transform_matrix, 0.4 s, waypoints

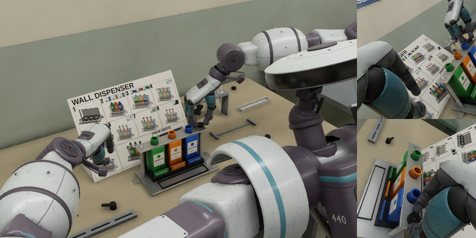R 627 20 958, -1 -3 -100, 20 98 -3, 9, tips 20 37 153, 24 78 155, 9 55 92. L 514 388 1014, 40 -30 -87, -68 54 -50, 4, tips 21 -41 153, 24 -76 155, 8 -54 93. Base. Camera -383 575 1671, 77 -36 -52, -43 -90 -2
right matrix: -0.979 0.205 -0.009 0.627 0.205 0.978 -0.026 0.020 0.003 -0.027 -1.000 0.958; gripper: 0.009; thumb: 0.020 0.037 0.153; index: 0.024 0.078 0.155; middle: 0.009 0.055 0.092
left matrix: -0.615 -0.681 0.398 0.514 -0.789 0.536 -0.301 0.388 -0.009 -0.499 -0.867 1.014; gripper: 0.004; thumb: 0.021 -0.041 0.153; index: 0.024 -0.076 0.155; middle: 0.008 -0.054 0.093
base: 0.000 0.000 0.000

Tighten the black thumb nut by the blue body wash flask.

right matrix: -0.748 0.663 -0.003 0.626 0.663 0.748 -0.015 0.019 -0.008 -0.014 -1.000 0.958; gripper: 0.000; thumb: 0.023 0.050 0.150; index: 0.026 0.065 0.151; middle: 0.009 0.054 0.085
left matrix: -0.615 -0.681 0.398 0.514 -0.789 0.536 -0.300 0.389 -0.009 -0.498 -0.867 1.013; index: 0.023 -0.076 0.155
